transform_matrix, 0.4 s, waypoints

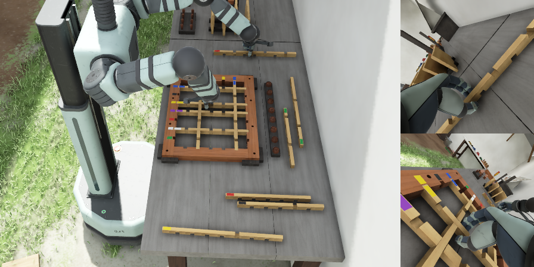R 388 7 24, 0 7 -100, 0 100 7, 17, tips 12 24 105, 20 54 106, 5 54 106, -9 34 56. L 572 349 16, 0 2 -100, 0 -100 -2, 16, tips 12 -25 104, 20 -54 105, 6 -54 105, -8 -34 55. Base. Camera 397 -1126 1160, -2 65 -76, 100 4 1
right matrix: -1.000 0.000 0.005 0.388 0.000 0.998 0.070 0.007 -0.005 0.070 -0.998 0.024; gripper: 0.017; thumb: 0.012 0.024 0.105; index: 0.020 0.054 0.106; middle: 0.005 0.054 0.106; ring: -0.009 0.034 0.056
left matrix: 1.000 0.002 0.001 0.572 0.002 -1.000 0.016 0.349 0.001 -0.016 -1.000 0.016; gripper: 0.016; thumb: 0.012 -0.025 0.104; index: 0.020 -0.054 0.105; middle: 0.006 -0.054 0.105; ring: -0.008 -0.034 0.055
base: 0.000 0.000 0.000

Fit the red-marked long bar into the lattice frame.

right matrix: -0.994 0.106 0.012 0.391 0.106 0.992 0.068 -0.028 -0.004 0.069 -0.998 0.076; ring: -0.009 0.034 0.055
left matrix: 1.000 0.002 0.001 0.573 0.002 -1.000 0.015 0.350 0.001 -0.015 -1.000 0.016; gripper: 0.000; thumb: 0.013 -0.037 0.102; index: 0.019 -0.047 0.104; middle: 0.005 -0.047 0.103
